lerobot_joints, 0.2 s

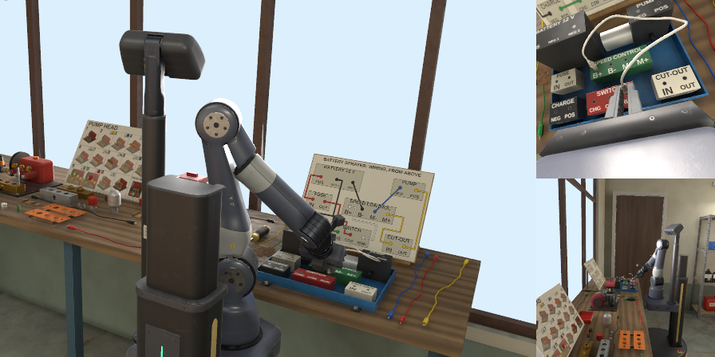R joints 67 -4 134 61 48 -109, 290 -168 81, 71 0 -71, 0 -100 0, 11. Torso joints 364. Base. Camera -979 -548 674, 88 40 -26, 43 -90 7
{"j1.pos": 66.7, "j2.pos": -3.5, "j3.pos": 134.1, "j4.pos": 61.4, "j5.pos": 47.8, "j6.pos": -109.3, "grip.pos": 10, "t1.pos": 363.8, "forward.pos": 0.0, "left.pos": 0.0, "turn_left.pos": 0.0}

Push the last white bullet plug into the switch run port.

{"j1.pos": 66.7, "j2.pos": -3.6, "j3.pos": 134.1, "j4.pos": 61.4, "j5.pos": 47.8, "j6.pos": -109.3, "grip.pos": 0, "t1.pos": 363.8, "forward.pos": 0.2, "left.pos": -0.1, "turn_left.pos": 0.0}
